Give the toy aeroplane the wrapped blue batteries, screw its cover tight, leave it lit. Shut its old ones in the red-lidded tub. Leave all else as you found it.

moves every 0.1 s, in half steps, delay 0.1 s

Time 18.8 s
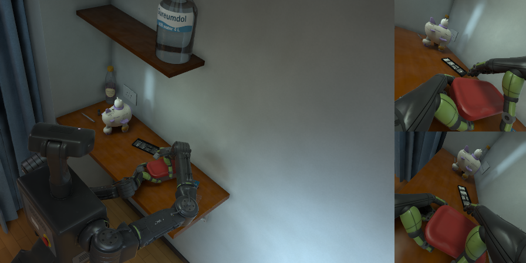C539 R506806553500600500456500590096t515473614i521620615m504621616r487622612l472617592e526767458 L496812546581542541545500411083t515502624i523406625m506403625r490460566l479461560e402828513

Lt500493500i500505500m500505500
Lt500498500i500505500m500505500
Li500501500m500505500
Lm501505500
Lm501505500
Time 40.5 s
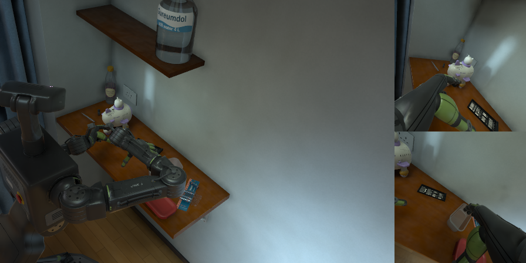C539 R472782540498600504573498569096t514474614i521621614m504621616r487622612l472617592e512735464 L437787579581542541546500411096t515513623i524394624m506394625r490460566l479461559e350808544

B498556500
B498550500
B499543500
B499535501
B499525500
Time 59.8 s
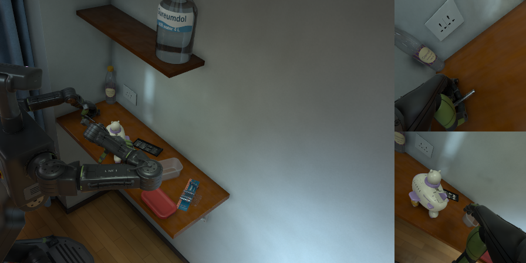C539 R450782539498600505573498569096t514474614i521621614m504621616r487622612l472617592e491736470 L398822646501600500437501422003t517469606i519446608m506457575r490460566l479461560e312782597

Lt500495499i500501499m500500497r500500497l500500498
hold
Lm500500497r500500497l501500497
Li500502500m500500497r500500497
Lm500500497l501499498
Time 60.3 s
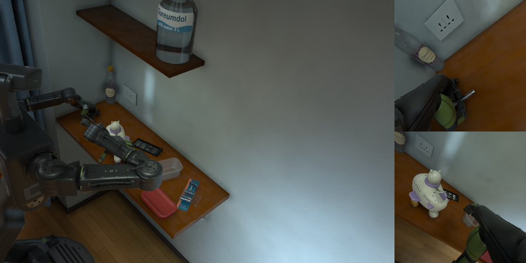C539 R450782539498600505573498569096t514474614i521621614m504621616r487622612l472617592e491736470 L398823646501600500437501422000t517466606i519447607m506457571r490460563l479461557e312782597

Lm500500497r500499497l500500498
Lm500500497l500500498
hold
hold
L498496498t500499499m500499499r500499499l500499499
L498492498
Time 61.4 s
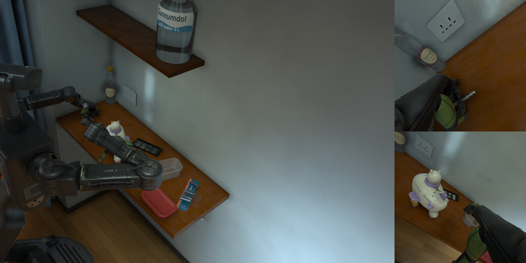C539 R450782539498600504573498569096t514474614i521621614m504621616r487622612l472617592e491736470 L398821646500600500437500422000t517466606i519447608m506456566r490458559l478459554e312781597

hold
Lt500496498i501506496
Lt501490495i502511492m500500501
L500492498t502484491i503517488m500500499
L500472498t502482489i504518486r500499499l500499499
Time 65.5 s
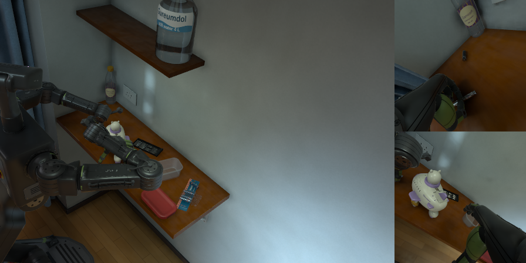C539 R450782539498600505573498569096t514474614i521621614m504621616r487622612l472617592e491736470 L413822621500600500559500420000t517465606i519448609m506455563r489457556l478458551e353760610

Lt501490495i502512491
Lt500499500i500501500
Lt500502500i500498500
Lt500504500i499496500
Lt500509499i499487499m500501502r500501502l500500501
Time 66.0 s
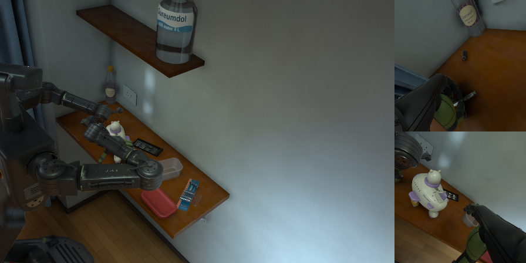C539 R450782539498600505573498569096t514474614i521621614m504621616r487622612l472617592e491736470 L413822621500600500559500420001t517466607i519446609m506455563r489457556l478458551e353760610

Lt500510501i498486499m500501505r500502503l501502503
Lt501504500i499491499m500500506r501503504l500501503
Lt501498500m500500506r500501506l501502505
Li500501500m500500506r500500504l501501503
Lm500501505r500500503l501500502
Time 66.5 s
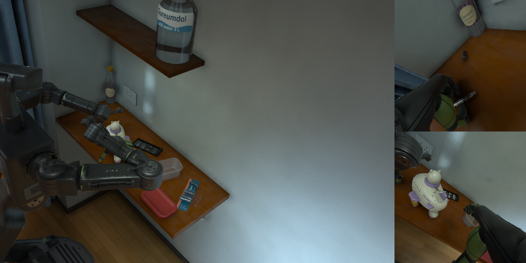C539 R450782539498600505573498569096t514474614i521621614m504621616r487622612l472617592e491736470 L413822621500600500559500420013t518473606i518434608m506456570r490460562l478460556e353760610

L500492498r500500502l500500502
L500478498r500500502l500500502e503478506
L500462498r500500502l501501502e506456511
L500446498r500500502l501500502e504440514
Re500494500 L500448498e503448510
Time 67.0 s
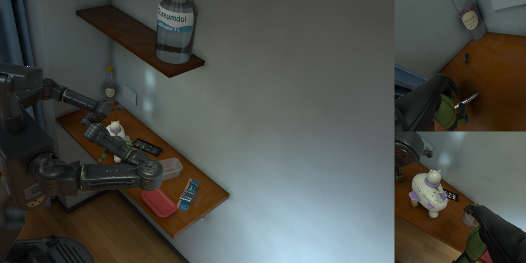C539 R450782539498600504573498569096t514474614i521621614m504621616r487622612l472617592e491736470 L413817621500600500559500419011t518471606i518435608m506456574r490459565l479461559e353756611

L498470498
L498492498500500500500
hold
hold
R465470523510492515500 L516496487478522503500e506478501
R432442549523484531500 L531494477455544507500e508470501
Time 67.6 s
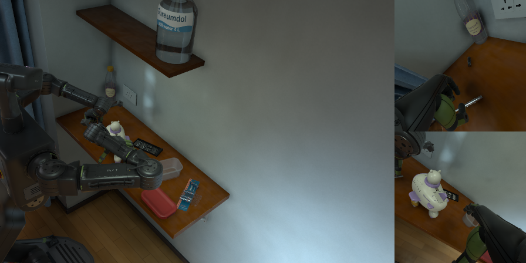C539 R450782539498600505573498569096t514474614i521621614m504621616r487622612l472617592e491735470 L413812621500600500559500420011t518471606i518435608m506456574r490459566l479461560e354749612

R420430559530482538500 L535484480446554504500e506476501
R420432557533484542500 L535476489445556500500
R422430556537488547500 L527460506445554498500
R428430557544492550500 L517446522443552495500
R448438554548500553500 L495448531440550491500
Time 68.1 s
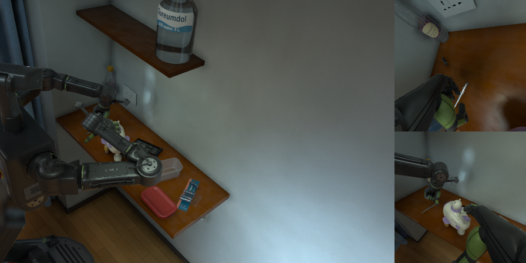C539 R429764555463588528562501578096t514474614i521621614m504621616r487622612l472617592e490737475 L421806617485590458519461410011t518471606i518435608m506456574r490459566l479461560e355743612

R471448549553510555500e498578484 L474458530439546487500
R505468536552522553500e494602462 L461472520441546483500
R539494520550532549500e481624444 L457484511444550478500
R567534500542540540500 L458496500451552473500
R580570480533542529500 L461506494458554466500
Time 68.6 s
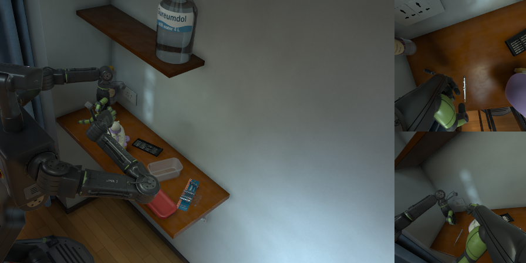C539 R425752568438542566572497569096t514474614i521621614m504621616r487622612l472617592e488760469 L414796623467559426477419445011t518471606i518435608m506456574r490459566l479461560e353744613

R576592464521540519500 L466514491466556461500
R564602458512536510500e446576399 L472516490473556456500
R554606455505530505500 L480520491483556452500
R548608454503526504500 L489522494490556449500
R542606453500524502500 L497522494496556448500
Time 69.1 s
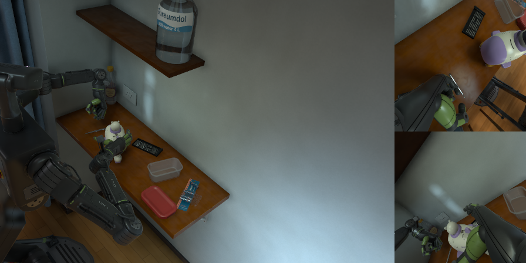C539 R445776561460520589591500541096t514474614i521621614m504621616r487622612l472617592e475785443 L405800621449553432432427494011t518471606i518435608m506456574r490459566l479461560e350752612

R534600456498522500500e427544432 L501522496500554445500e488514500
R520562471498514498500e445534460 L505522495504554445500
R504522489 L508520497510554446500
L514518500514552445500
R500498500 L520514501516550445500
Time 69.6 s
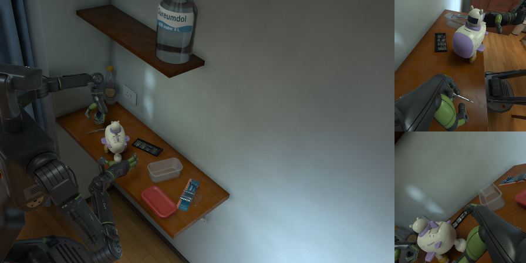C539 R453797552473521594596500527096t514474614i521621614m504621616r487622612l472617592e461794428 L406807621453579460413467536011t518471606i518435608m506456574r490459566l479461560e346757612

L524510500520550446500
L526506500524550448500
L526504500526550447500
L527504502525546452500
L516502502516528469500
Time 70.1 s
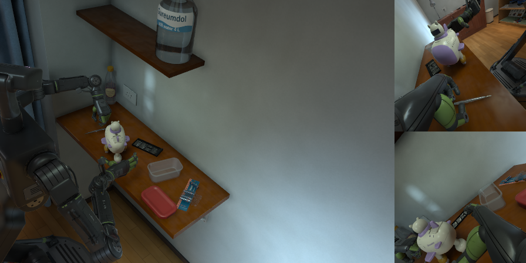C539 R453797552474521594596500527096t514474614i521621614m504621616r487622612l472617592e461794429 L414811623487599493431496572011t518471606i518435608m506456574r490459566l479461560e341761611

L506500499504510489500
hold
L500496498
hold
hold
R496506525500498500500
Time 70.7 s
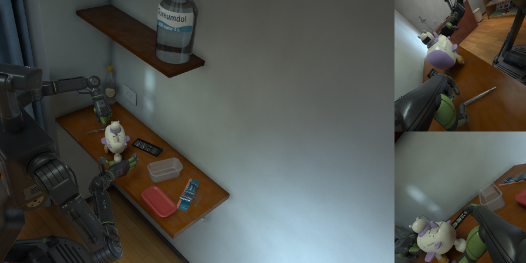C539 R453797552474521594596500527096t514474614i521621614m504621616r487622612l472617592e461794429 L417812624500600500440500580011t518471606i518435608m506456574r490459566l479461560e340762611

R492516552500496500500
R489516558502496500500
R487512550
R486510545500498500500e495516549
R486508541e497512547
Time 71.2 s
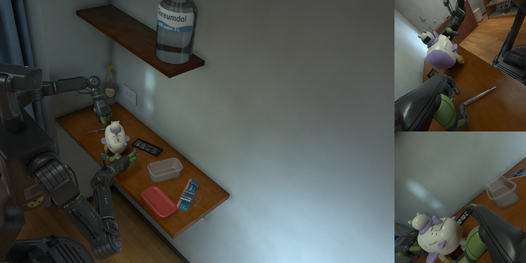C539 R451800564471520594596500529096t514474614i521621614m504621616r487622612l472617592e459800439 L417812624500600500440500580011t518471606i518435608m506456574r490459566l479461560e340762611

R486506539e493514546
R485506537e490514542
R491504524
hold
hold
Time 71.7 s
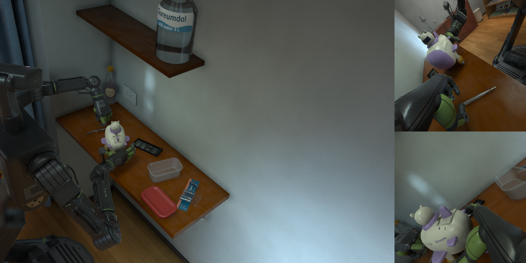C539 R447802574471521593595500530096t514474614i521621614m504621616r487622612l472617592e457803450 L417812624500600500440500580011t518471606i518435608m506456574r490459566l479461560e340762611

Rt501502502i500497503m500495504r500495504l500495505
Rt501504503
Ri500496503m500495503r500495504l500495504
Rt500503502i500494504m500494503r500494504l500492506
Rt500502501i500494504m500494503r500494504l500491506
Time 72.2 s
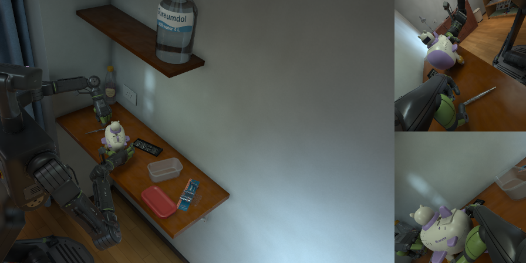C539 R447802574471521593595500530096t515476617i521618617m504616620r487617616l472610598e457803450 L417812624500600500440500580011t518471606i518435608m506456574r490459566l479461560e339762611

Rt500502501i500495503m500495503r500493503
Rt500503502i500494504m500496503r500493503l500496502
Rt500504502i501494503m500496502r500494502l500496502
Ri501494503m500495502
Rt501506503i500494502m500495501r500496501l500502499
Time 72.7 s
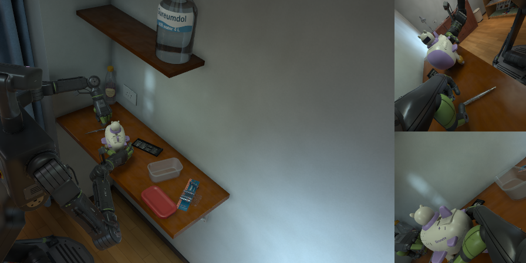C539 R447802574471521593595500530096t515481619i521609623m504609624r487607621l473600604e457803450 L417812624500600500440500580011t518471606i518435608m506456574r490459566l479461560e340762611

Ri500496502m500496501r500494500
Rm500494500
Rt500504502i500496501m500494500r500495500
Rt500504502i500493501m500495500r500495500l499503498
Ri500494500m500494500r500494500
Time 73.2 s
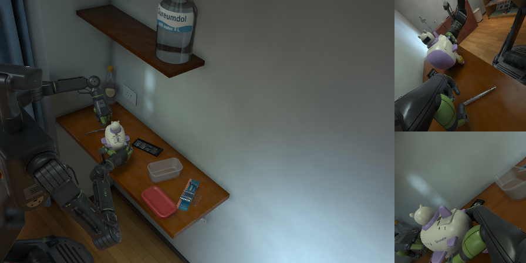C539 R447802574471521593595500530096t515487622i521603625m504601625r488600621l473602604e457803450 L417812624500600500440500580011t518471606i518435608m506456574r490459566l479461560e340762611

Rt500504501i500496500m500494500r500495500l500503498
Rt500508501i500496500m500495500r500495500l500503498
Ri500495500m500495500r500495500
Rt500506500m500495500r500495500
Rt500504500i500501500m500495500r500495500
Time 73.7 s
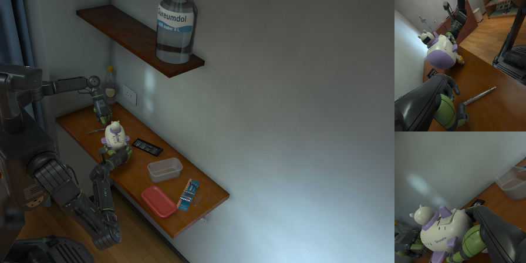C539 R447802574471521593595500530082t515496625i521594626m504593625r488592621l472606601e457803450 L417812624500600500440500580011t518471606i518435608m506456574r490459566l479461560e340762611

Rt499502500m500495500r500495500
Rt500510501i500494500m500498500r500497500
Rt501533499i499482500m500492499l500499501
Rt503554491i499471498m500486498l500498501
Rt504559487i499469497m500483497
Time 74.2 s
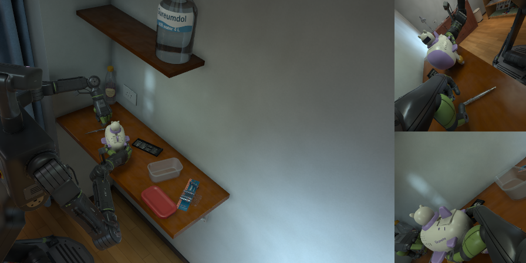C539 R447802574471521593595500530076t515500625i521592625m504590625r488586621l472607600e457803450 L417812624500600500440500580011t518471606i518435608m506456574r490459566l479461560e340762611

Rt504558486i500467496m501481497r500499500l500498501
hold
hold
Ri499466496
hold
